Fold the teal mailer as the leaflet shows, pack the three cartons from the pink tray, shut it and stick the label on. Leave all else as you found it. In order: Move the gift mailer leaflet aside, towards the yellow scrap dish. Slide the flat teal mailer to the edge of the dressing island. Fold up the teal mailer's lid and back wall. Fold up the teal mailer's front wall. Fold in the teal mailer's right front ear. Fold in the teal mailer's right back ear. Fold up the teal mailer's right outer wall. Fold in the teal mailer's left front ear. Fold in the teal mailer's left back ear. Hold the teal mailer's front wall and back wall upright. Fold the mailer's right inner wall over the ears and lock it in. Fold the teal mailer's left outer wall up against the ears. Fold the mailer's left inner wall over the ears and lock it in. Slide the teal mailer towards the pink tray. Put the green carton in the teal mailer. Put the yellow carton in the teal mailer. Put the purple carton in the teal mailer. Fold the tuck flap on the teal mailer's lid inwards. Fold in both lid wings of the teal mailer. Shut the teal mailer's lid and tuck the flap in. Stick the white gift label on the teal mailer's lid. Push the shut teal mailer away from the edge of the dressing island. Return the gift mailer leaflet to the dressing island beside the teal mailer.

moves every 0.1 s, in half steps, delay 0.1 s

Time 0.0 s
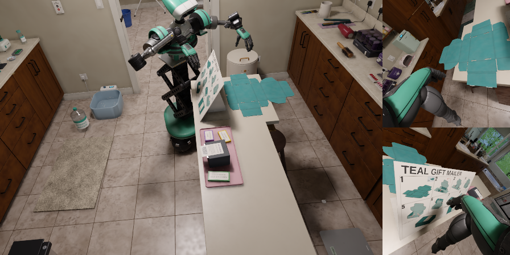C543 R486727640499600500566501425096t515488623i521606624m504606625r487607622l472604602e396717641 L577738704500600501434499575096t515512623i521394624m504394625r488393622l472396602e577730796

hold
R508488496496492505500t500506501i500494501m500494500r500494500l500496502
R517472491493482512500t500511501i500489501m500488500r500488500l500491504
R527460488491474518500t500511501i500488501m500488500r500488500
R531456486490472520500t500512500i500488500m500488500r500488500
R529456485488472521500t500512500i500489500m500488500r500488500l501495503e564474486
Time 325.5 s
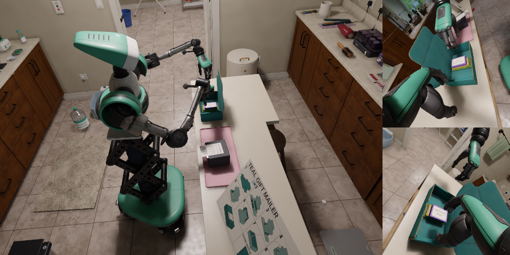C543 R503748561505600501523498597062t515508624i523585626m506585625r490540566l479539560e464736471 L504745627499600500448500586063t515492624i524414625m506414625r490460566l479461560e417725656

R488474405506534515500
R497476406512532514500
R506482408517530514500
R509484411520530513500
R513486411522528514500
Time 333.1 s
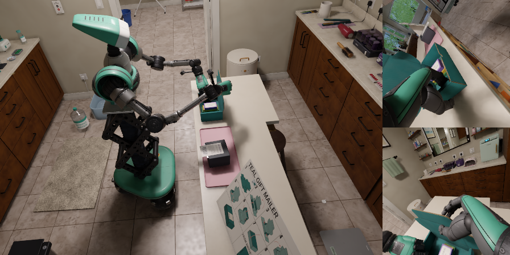C543 R528724569483553583598500520023t515528624i523565625m506566625r490540566l478539559e437734507 L502772612527596501493500600029t515475624i524431626m506431626r490460566l479461560e422743679

Rt500505500i500496500m500495500 L499504504490504500500t500495500i500507500m500506500
Rt500505500m500495500 L500506503t500495500i500507500m500506500
Rt500505500i500496500m500495500 L499504502496500499500t500495500i500507500m500506500
Rt500504500i500496500m500495500 L500504500t500496500i500502499m500501499
Rt500504500i500496500m500494500 L499506502500500500500t500496500
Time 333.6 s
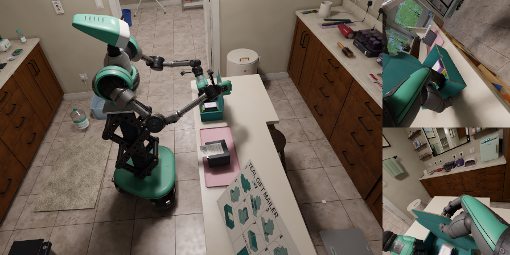C543 R528724569483553583598500520010t515534624i523560625m506559626r490540566l478539559e437734507 L502773612528596496495506600015t515469625i524439626m506439626r490460566l479461560e421744680

Rt500504500i500495500m500494500 L500510500t500495500
Rt500504500i500495500m500494500 L500512500t500495500
Rt500504500i500495500m500495500 L500512500t500495500
R498500499500498497500t500501500i500495500m500499499 L499514502t500495500i500499500
R497500500499494492500t500506498i500498499m500496498 L499516502t500495499
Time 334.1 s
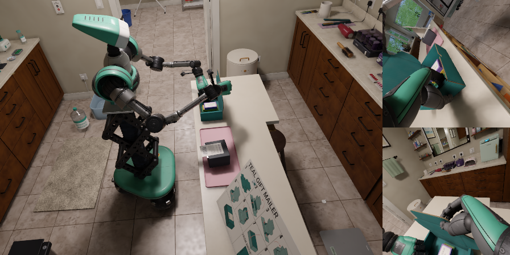C543 R528724569483553583598499520001t515537625i524554626m507553626r490540566l478539559e437734507 L502775612529596496495506600010t515463625i524438625m506437625r490460565l479461560e420744679

R499500502499490484500t502517493i498494497m499492495r500501498l501500498 Li500501500m500501500r500500501l500500499
R499500502502490481500t503527487i497489494m499487493r500500497 Lt501488495i499506498m500505498r500500499l500500498
R497500500502488481500t503528487i497487494m498487493l501500497 Lt502479491i498511497m499510496r500500497l501500497
R496500499500488480500r500500497 L499514502t503473487i498512496m499511495r500500497
R496500499499488479500r500500497l501500497 Lr500500497l501499497
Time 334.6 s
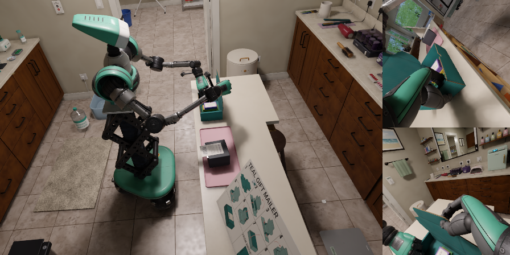C543 R527724569484555582594484529000t517539624i523554625m509551625r490540563l479539557e437736508 L502775612529596496495505600004t515461624i523442624m506441624r490458563l479461557e420745679

R496500499498488480500r500500497 Lr500500497
R497502500498488480500r500500497l500500498 Lr500500497l501500498
R497502500498488480500r500500497l500500498 Lm500509496r500499497l500500498
R497502500498488480500 Ll500500498
R497504500498488480500t500528487m497489494r500501498l500501498
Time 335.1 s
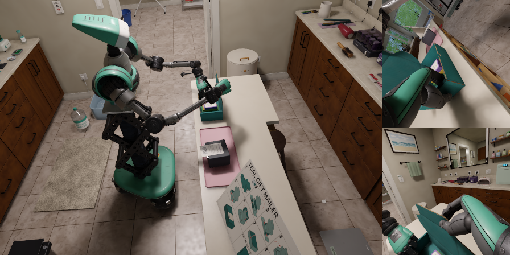C543 R526724569487560579585466540000t518539624i523555625m508550625r491540558l479539553e436737509 L502775612529596496495505600004t515460624i523441624m506441624r490457559l479460554e420745679

R494504501496488479500 Li498511496r500500498l500499498
R493506499496488472500
R492510501497490465500t498528487m497491495r499501499l500501499
R492512501499494462500
R492516501499498462500 Lr500500498l500499499
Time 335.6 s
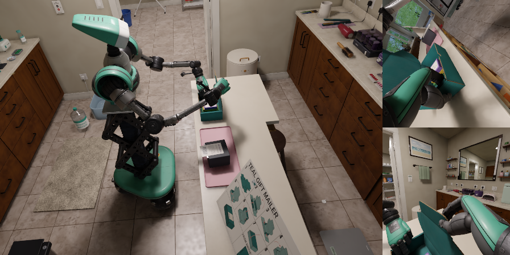C543 R524725568499563577570445546000t520540624i524557626m506547624r490541557l478541551e434740510 L502775612529596496495506600004t515460624i523441624m506441624r490457557l478459552e420745679

R492518501501498460500t495526487i497482492m499494496r500502499l500501499
R492522501501498460500
R493524502502500461500t493525488i496483493m499497498
R494526505501500463500t490525488m499499500
R496530505499500462500
